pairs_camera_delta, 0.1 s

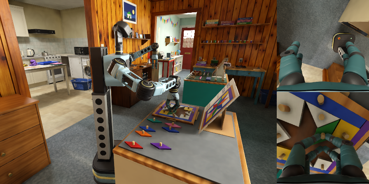R 248 128 1097, -1 95 30, -100 -2 6, 7, tips 19 -11 130, 19 12 130, -19 6 128, -19 -6 128. L 177 -277 1630, 0 95 31, -6 31 -95, 112, tips 19 66 131, 19 -66 131, -19 -66 131, -19 66 131. Base. Camera 504, 0 -95 -31

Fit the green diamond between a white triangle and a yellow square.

R: position x=-2 y=+2 z=-1 grip=-7 thumb thumb_x=+0 thumb_y=+7 thumb_z=-2 index index_x=+0 index_y=-11 index_z=-5 middle middle_x=+0 middle_y=-6 middle_z=-3 ring ring_x=+0 ring_y=+6 ring_z=-3 | L: position x=+0 y=+0 z=+0 rotation rx=+0.0 ry=+0.0 rz=-0.1 | base forward=+0 left=+0 turn_left=+0.0
